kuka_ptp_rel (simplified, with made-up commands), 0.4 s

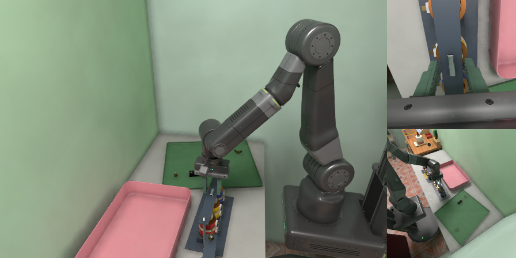R joints -22 25 106 0 49 114, 431 81 151, 0 0 -100, 100 -4 0, 37. Torso joints 431. Base. Camera 313 818 795, 21 -86 -48, -97 -22 -3

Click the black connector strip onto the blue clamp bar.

PTP_REL {A1 7.61, A2 -1.58, A3 -4.24, A4 -0.10, A5 5.82, A6 -26.97}
